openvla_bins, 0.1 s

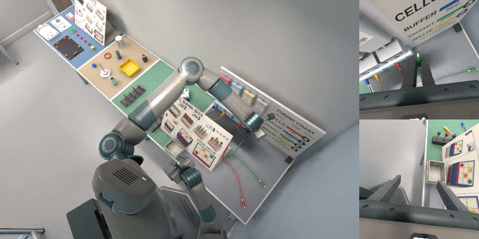R -36 237 1215, -35 -7 93, 71 -67 22, 104. L 402 65 1186, 35 23 91, 46 80 -38, 13. Camera 2148, -8 -45 -89

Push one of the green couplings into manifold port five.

128 128 128 128 128 128 208 125 131 147 125 124 115 1
